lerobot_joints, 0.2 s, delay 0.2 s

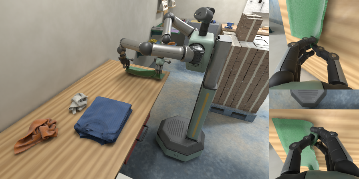R joints 120 -3 -109 116 -58 18 115, 349 76 964, 0 1 -100, -8 100 1, 0, tips 0 -7 145, 23 -1 144, 0 10 148, -23 -3 144. L joints 97 25 -104 62 -62 31 48, 682 103 960, 2 -47 -88, -6 88 -47, 0, tips 0 3 142, 23 -4 144, 0 -14 147, -23 -4 144. Torso joints 723. Base. Camera 72 1392 1635, 31 -77 -55, -92 -39 3
{"right_j1.pos": 119.9, "right_j2.pos": -3.5, "right_j3.pos": -108.9, "right_j4.pos": 115.7, "right_j5.pos": -58.2, "right_j6.pos": 18.0, "right_j7.pos": 114.9, "right_grip.pos": 0, "right_thumb_x.pos": 0.0, "right_thumb_y.pos": -7.0, "right_thumb_z.pos": 144.9, "right_index_x.pos": 23.0, "right_index_y.pos": -1.1, "right_index_z.pos": 144.0, "right_middle_x.pos": 0.0, "right_middle_y.pos": 9.7, "right_middle_z.pos": 148.4, "right_ring_x.pos": -23.0, "right_ring_y.pos": -2.9, "right_ring_z.pos": 144.0, "left_j1.pos": 96.6, "left_j2.pos": 24.8, "left_j3.pos": -103.9, "left_j4.pos": 61.8, "left_j5.pos": -62.4, "left_j6.pos": 31.0, "left_j7.pos": 47.9, "left_grip.pos": 0, "left_thumb_x.pos": 0.0, "left_thumb_y.pos": 3.0, "left_thumb_z.pos": 141.7, "left_index_x.pos": 23.0, "left_index_y.pos": -4.1, "left_index_z.pos": 143.7, "left_middle_x.pos": 0.0, "left_middle_y.pos": -14.0, "left_middle_z.pos": 147.4, "left_ring_x.pos": -23.0, "left_ring_y.pos": -4.2, "left_ring_z.pos": 143.9, "t1.pos": 722.9, "forward.pos": 0.0, "left.pos": 0.0, "turn_left.pos": 0.0}

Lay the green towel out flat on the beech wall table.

{"right_j1.pos": 116.0, "right_j2.pos": -9.4, "right_j3.pos": -111.3, "right_j4.pos": 110.2, "right_j5.pos": -55.7, "right_j6.pos": 14.7, "right_j7.pos": 115.3, "right_grip.pos": 0, "right_thumb_x.pos": 0.0, "right_thumb_y.pos": 6.0, "right_thumb_z.pos": 138.1, "right_index_x.pos": 23.0, "right_index_y.pos": -2.2, "right_index_z.pos": 143.4, "right_middle_x.pos": 0.0, "right_middle_y.pos": -3.1, "right_middle_z.pos": 143.1, "right_ring_x.pos": -23.0, "right_ring_y.pos": -4.0, "right_ring_z.pos": 143.7, "left_j1.pos": 93.9, "left_j2.pos": 28.1, "left_j3.pos": -105.2, "left_j4.pos": 61.7, "left_j5.pos": -60.5, "left_j6.pos": 30.8, "left_j7.pos": 44.4, "left_grip.pos": 0, "left_thumb_x.pos": 0.0, "left_thumb_y.pos": -2.4, "left_thumb_z.pos": 139.1, "left_index_x.pos": 23.0, "left_index_y.pos": -4.0, "left_index_z.pos": 143.7, "left_middle_x.pos": 0.0, "left_middle_y.pos": -4.3, "left_middle_z.pos": 144.3, "left_ring_x.pos": -23.0, "left_ring_y.pos": -3.9, "left_ring_z.pos": 143.7, "t1.pos": 722.9, "forward.pos": 0.0, "left.pos": -0.1, "turn_left.pos": 0.0}
